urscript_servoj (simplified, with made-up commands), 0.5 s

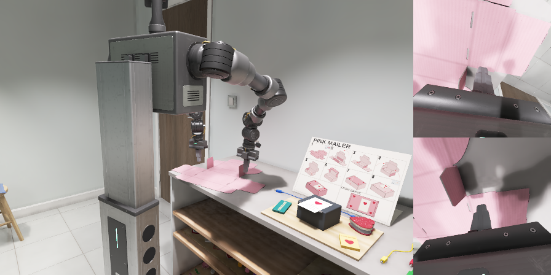R joints 75 14 -122 70 -48 0 -32, 542 -160 64, 0 8 -100, 2 -100 -8, 0. L joints 70 16 -110 68 -55 -6 141, 541 157 63, 0 -8 -100, 2 100 -8, 0. Torso joints 923. Base. Camera -690 -746 542, 80 55 -22, 57 -82 2
right: servoj([1.3054, 0.2516, -2.1262, 1.2220, -0.8301, -0.0055, -0.5614])
right: rq_move(255)
left: servoj([1.2212, 0.2770, -1.9237, 1.1829, -0.9678, -0.1037, 2.4688])
left: rq_move(255)
set_torso([0.923])
set_base([0.000, 0.000, 0.0000])

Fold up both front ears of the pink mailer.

right: servoj([1.2466, 0.3873, -2.1867, 1.6334, -0.8280, -0.3332, -0.4630])
left: servoj([1.1465, 0.4264, -1.9934, 1.6064, -0.9669, -0.3975, 2.6083])
set_base([0.000, 0.000, -0.0002])
